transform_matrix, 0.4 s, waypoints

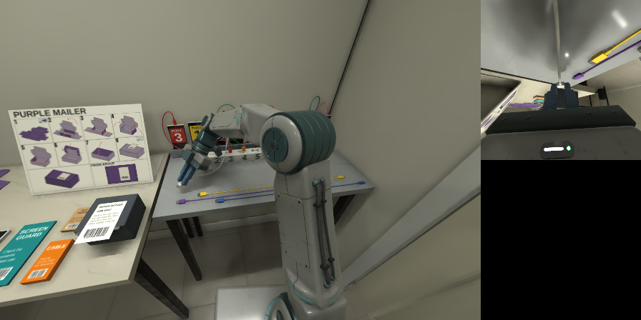R 428 341 52, -44 52 -73, -72 -69 -6, 14. Head -2 38. Camera 10 147 464, 79 -3 -61, -3 -100 0
matrix: 0.532 -0.722 -0.443 0.428 -0.500 -0.689 0.524 0.341 -0.684 -0.058 -0.727 0.052; gripper: 0.014
head: -0.033 0.661

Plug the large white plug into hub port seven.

matrix: 0.849 -0.498 -0.175 0.460 -0.431 -0.845 0.315 0.215 -0.305 -0.192 -0.933 0.095; gripper: 0.000
